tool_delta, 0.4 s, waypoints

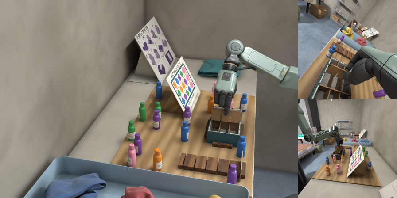R 322 775 1384, -3 99 -10, -41 -10 -91, 0, tips 19 47 148, 22 64 150, 8 54 75, -13 51 68. Base. Camera 908, 0 46 89, 100 0 0

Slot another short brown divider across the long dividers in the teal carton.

R500499506500499500500t502511496i502488496m500500500r500499501 B500500500
